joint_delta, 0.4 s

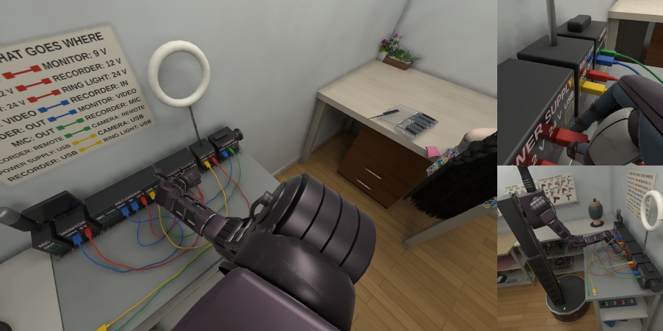R joints 18 2 4 72 -50 -72 129, 525 -334 58, 58 -26 -77, -37 -93 3, 0, tips 8 32 103, 13 50 106, 6 37 53, -9 36 47, -18 35 43. Torso joints 738. Base. Head -59 52. Camera 84 -66 702, 31 -53 -79, -86 -51 0

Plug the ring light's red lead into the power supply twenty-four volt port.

R488501502521504503493500t508524489i506471485m500500501r500500500l500500500 B500500500
